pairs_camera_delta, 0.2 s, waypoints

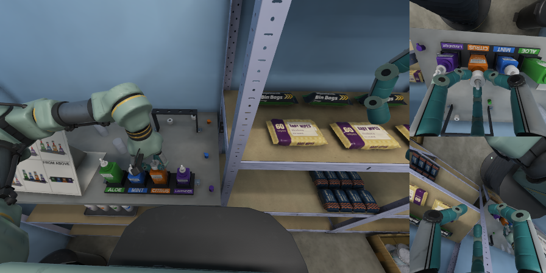R 227 -7 173, 0 65 76, -100 4 -3, 45, tips 0 -31 147, 26 15 146, -26 15 146. L -163 88 525, 0 65 76, -84 41 -35, 26, tips 0 21 146, 18 -10 146, -18 -11 146. Base. Camera 1442, 0 -65 -76

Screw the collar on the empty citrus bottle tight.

R: position x=+0 y=+0 z=+0 grip=+1 index index_x=+0 index_y=+0 index_z=+0 middle middle_x=+0 middle_y=+0 middle_z=+0 | L: position x=+0 y=+0 z=+0 rotation rx=+0.0 ry=-0.1 rz=-0.1 grip=-17 thumb thumb_x=+0 thumb_y=-15 thumb_z=-8 index index_x=-20 index_y=+11 index_z=-13 middle middle_x=+19 middle_y=+13 middle_z=-13 | base forward=+0 left=+0 turn_left=+0.0
